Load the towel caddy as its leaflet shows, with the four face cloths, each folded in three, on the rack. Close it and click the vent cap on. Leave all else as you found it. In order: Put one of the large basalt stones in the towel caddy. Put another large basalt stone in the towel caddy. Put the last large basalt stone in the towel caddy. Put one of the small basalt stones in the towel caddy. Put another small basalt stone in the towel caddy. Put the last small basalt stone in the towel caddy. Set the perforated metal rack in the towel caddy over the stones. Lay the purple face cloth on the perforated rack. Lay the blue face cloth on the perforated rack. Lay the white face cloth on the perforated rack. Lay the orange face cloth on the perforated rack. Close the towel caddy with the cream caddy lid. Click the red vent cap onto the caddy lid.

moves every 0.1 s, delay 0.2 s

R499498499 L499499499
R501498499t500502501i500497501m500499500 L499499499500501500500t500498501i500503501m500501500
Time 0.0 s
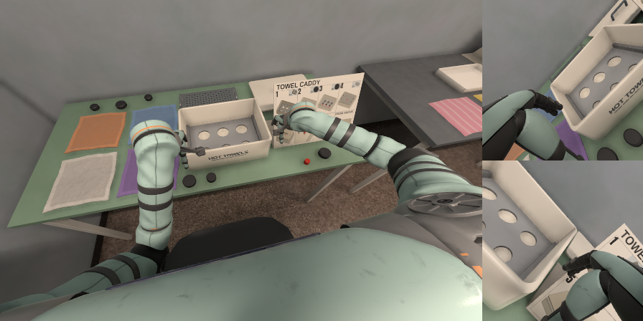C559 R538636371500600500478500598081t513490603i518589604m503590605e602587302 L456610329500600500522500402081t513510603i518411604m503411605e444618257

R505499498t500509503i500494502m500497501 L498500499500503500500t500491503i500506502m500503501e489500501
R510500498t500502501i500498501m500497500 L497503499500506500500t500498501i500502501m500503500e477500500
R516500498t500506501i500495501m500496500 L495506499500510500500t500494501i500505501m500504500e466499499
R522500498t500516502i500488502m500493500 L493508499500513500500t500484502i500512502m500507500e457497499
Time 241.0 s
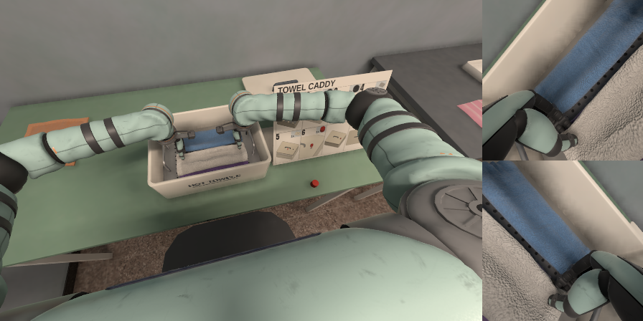C562 R500633342509591460480541589016t513525604i517553606m504553605e574570325 L450633330509591460521459411015t513475604i517447606m504447605e392568282

Rt500498500i500501500m500502500 Lt500502500i500499500
Rt500501500
hold
hold
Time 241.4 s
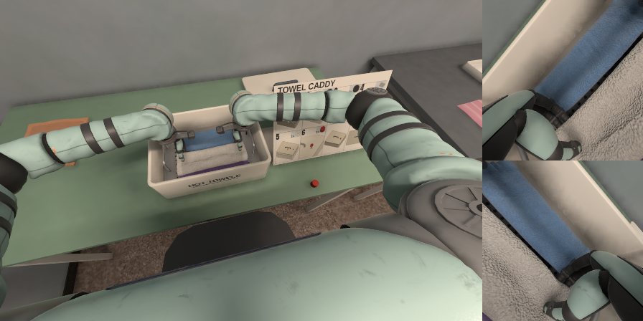C562 R500633342509591460479541589027t513519604i518559605m504559605e574570325 L450633330509591460521459411027t513481604i518441605m503441605e392568282

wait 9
R500498499
L500499499
R500498499
hold
hold
R500496499 L500496499501499500500
R500493500 L500493500
R500489502501500500500 L500489501501500500500
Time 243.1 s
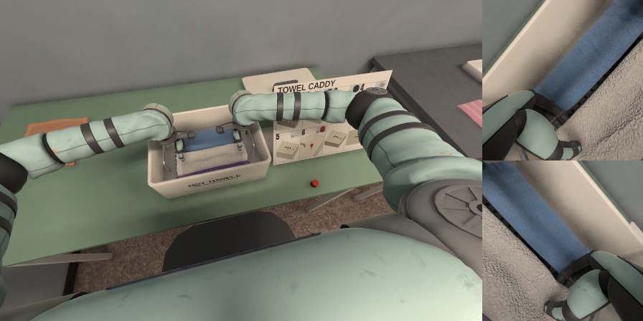C562 R500632342509591460479541589026t513520604i518559605m504559605e574570325 L450633330509591460521459411027t513481604i518441605m503441605e392568282

R500485503503500500500 L500484502502500500500e499496500
R499481503503499500500 L500481503503500501500
R499479503503499500500 L499479504504500501500
R499479504504500501500 L499478504504500501500
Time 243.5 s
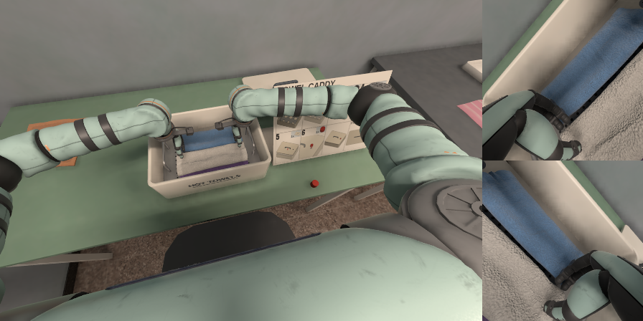C562 R499627343509593463479538590026t513520604i518558605m504559605e574566326 L450627332509593463521462410027t513481604i518441605m503441605e391565282

R499478504505500501500 L499478503505500501500
R500478503505500501500 L499478503505500501500
R499478504505500501500 L499477504505500501500
R499478504505500501500 L500478504505500501500
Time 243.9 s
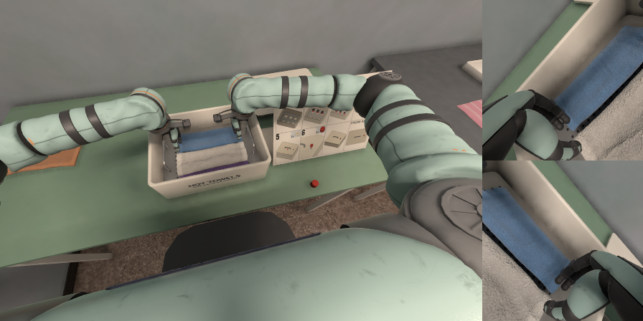C562 R499618346507595470478531593026t513520604i518558605m504559605e575561327 L449618334507595470522469407027t513481604i518441605m503441605e389560283

R499478503505500501500 L500478503505500501500
R499481503505500501500 L499480503504499501500
R499484502504500501500 L499483502504500501500
R500488501502500501500 L500488501503500501500
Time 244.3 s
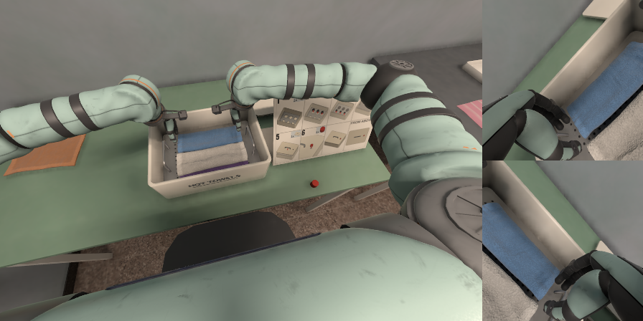C562 R498609348506597477478523595026t513520604i518558605m504559605e576556328 L449609336506597477523476406027t513481604i518441605m503441605e388555283

R500492501501500500500 L500492501
R500495500501500500500
hold
L500498499
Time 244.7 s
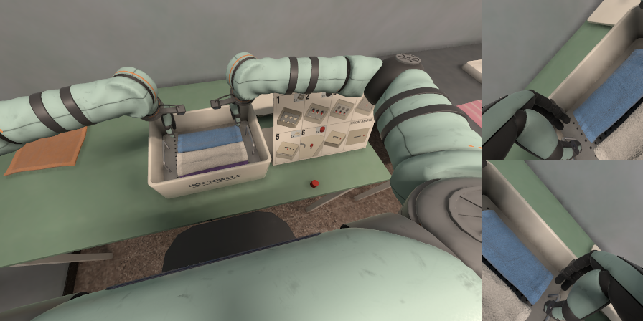C562 R498606349505598480478521595026t513520604i518558605m504559605e576554328 L448606337505598480523479405027t513481604i518441605m503441605e388553283

hold
hold
B500504500
B501511501
B501518501
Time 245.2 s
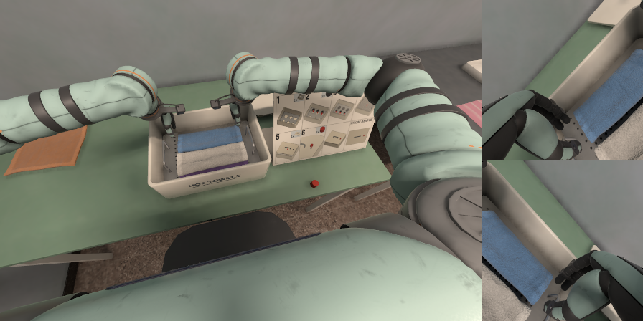C562 R498606349505598480478521595026t513520604i518558605m504559605e575554328 L448605337505598480523479405027t513481604i518441605m503441605e387553283

B501525502
R496498498 B502533503
B502540503
B502546503
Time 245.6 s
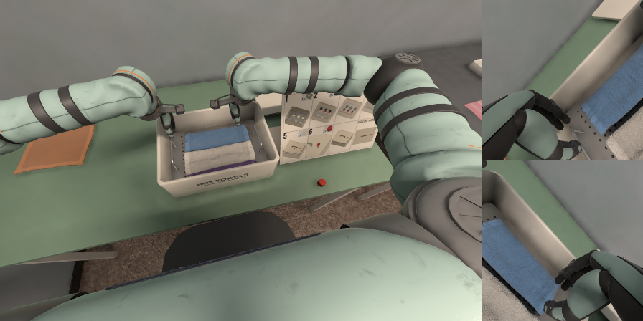C562 R497606349505598480478521595026t513520604i518558605m504559605e574554328 L448605337505598480523479405027t513481604i518441605m503441605e386553283

B502551504
B503555504
B503559504
B503563505
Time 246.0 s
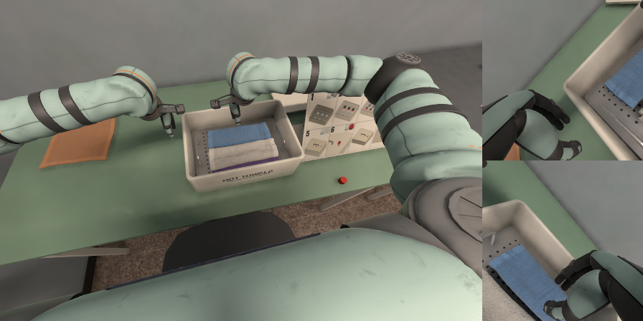C562 R498606349505598480478521595026t513520604i518558605m504559605e575554328 L448605337505598480523479405027t513481604i518441605m503441605e387553283

B503566505
B503568505
B503569505
B503570505
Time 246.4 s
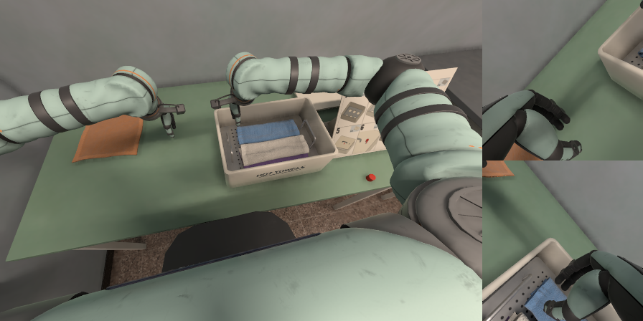C562 R498606349505598480478521595026t513520604i518558605m504559605e576554328 L448606337505598480523479405027t513481604i518441605m503441605e388553283

B504569505
B504568505
B503565505
B502562505
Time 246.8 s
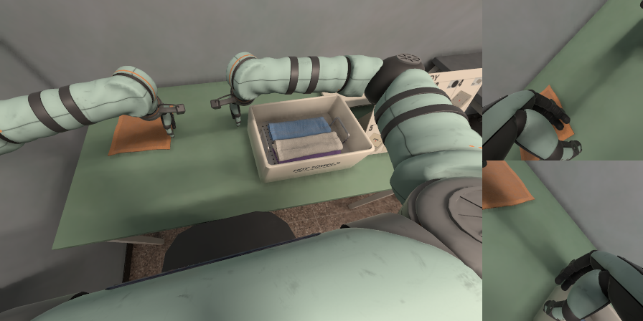C562 R498606349505598480478521595026t513520604i518558605m504559605e576554328 L448606337506598480523479405027t513481604i518441605m503441605e388553283

B503558504
B503554504
B502549504
B502543503
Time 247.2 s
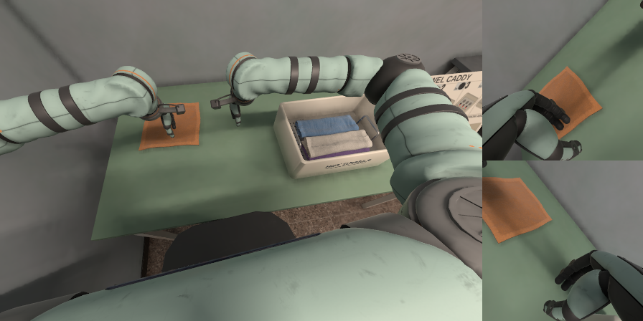C562 R498606349505598480478521595026t513520604i518558605m504559605e577554328 L449606337506598480523479405027t513481604i518441605m503441605e388553283

B502536503
B501530502
B501523501
B501516501
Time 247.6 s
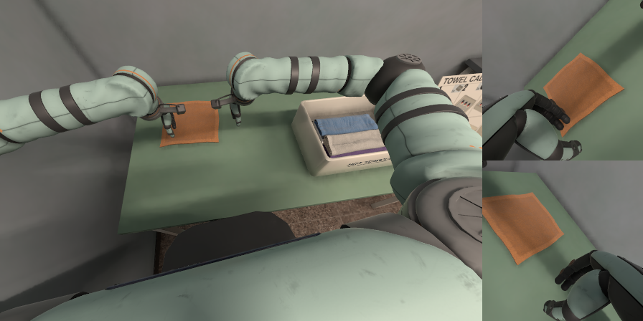C562 R499606349505598480478521595026t513520604i518558605m504559605e577554328 L449606337506598480523479405027t513481604i518441605m503441605e389553283

B501508501
hold
hold
hold
